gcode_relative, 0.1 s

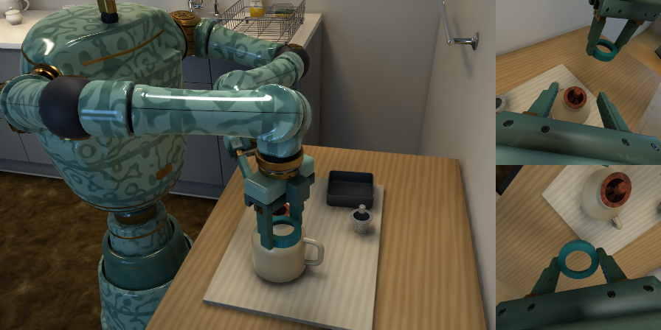R 613 -205 213, 0 1 -100, 22 98 1, 61. L 531 -91 213, 67 -48 -57, -59 -81 0, 66. Base. Camera 889 -693 699, -47 70 -54, 85 53 -6

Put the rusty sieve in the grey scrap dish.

T1 G91 G1 X0.0 Y0.0 Z0.0 A0.0 B0.0 C0.0 S47.7
T2 G91 G1 X0.3 Y-0.6 Z-1.1
